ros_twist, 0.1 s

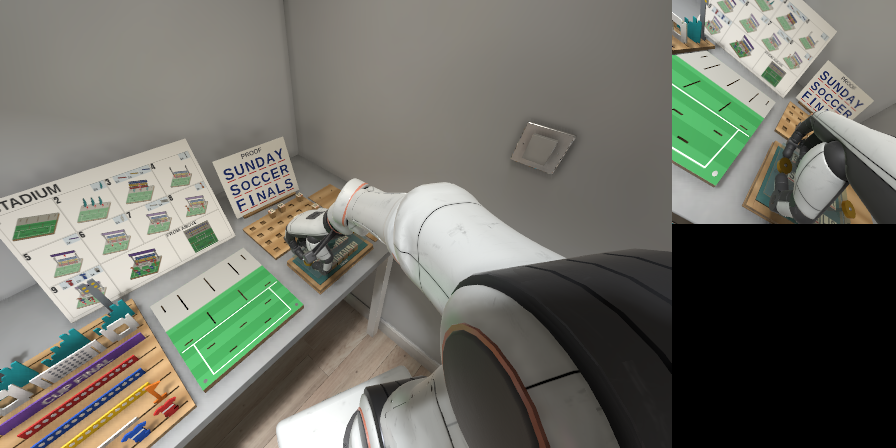R 474 8 40, 0 0 -100, 92 40 0, 15, tips 23 41 155, 27 91 156, 9 63 98, -14 59 88, -31 58 80. Camera 16 125 637, 66 -27 -70, -38 -92 0

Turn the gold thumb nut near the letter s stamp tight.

twist: {linear: {x: 0.000, y: 0.000, z: 0.000}, angular: {x: 0.00, y: 0.00, z: 0.00}}
gripper: {position: 0.010}
thumb: {thumb_x: -0.054, thumb_y: 0.034, thumb_z: 0.001}
index: {index_x: 0.053, index_y: -0.028, index_z: 0.001}
middle: {middle_x: 0.000, middle_y: 0.000, middle_z: 0.000}
ring: {ring_x: 0.000, ring_y: 0.000, ring_z: 0.000}
little: {little_x: 0.000, little_y: 0.000, little_z: 0.000}
